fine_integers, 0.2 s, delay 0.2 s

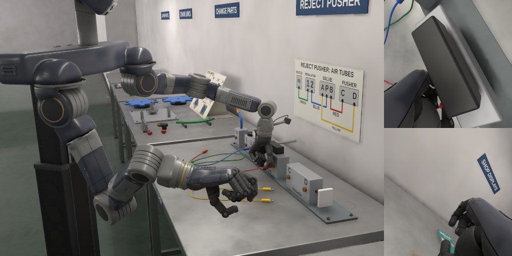R 589 -282 228, 62 0 -79, 75 31 59, 14, tips 17 26 106, 17 67 107, 6 44 75, -10 40 66, -22 39 59. L 490 444 46, 34 -47 -82, 63 -54 56, 0, tips 14 -38 104, 19 -58 108, 6 -45 63, -10 -42 56, -22 -42 51. Base. Camera 802 -1098 631, -36 90 -25, 93 36 -4
58923,-28154,22849,14986,20736,5213,1420,1677,2631,10645,1721,6749,10735,621,4352,7450,-998,4014,6625,-2170,3898,5926,49036,44436,4642,23255,10112,1684,0,1436,-3809,10434,1878,-5811,10761,640,-4474,6256,-975,-4213,5612,-2194,-4170,5095,0,0,0

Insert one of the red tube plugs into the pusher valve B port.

58989,-28168,22804,14988,20744,5201,1418,1688,2649,10584,1672,6754,10733,616,4367,7491,-970,4035,6604,-2143,3894,5961,50437,45273,4875,22694,11233,1178,0,2102,-6045,8856,2367,-3392,8934,641,-4459,6234,-984,-4231,5597,-2152,-4144,5130,-7,-7,2
